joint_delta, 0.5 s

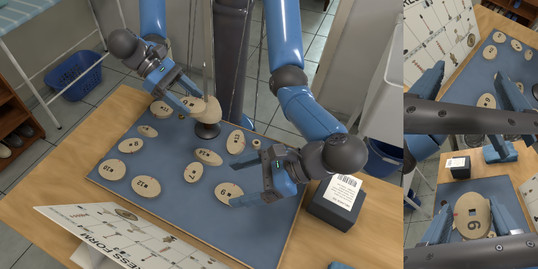R joints -25 28 105 50 -96 136, 498 168 308, 1 84 -54, 100 2 4, 60. L joints 33 42 72 61 -110 107, 640 362 271, 35 -76 -55, -91 -42 0, 82. Torso joints 698. Base. Camera 929 463 821, -53 -33 -78, -48 88 -5

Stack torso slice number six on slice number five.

R467421749498400646494 L500500501500500501500 B500500500
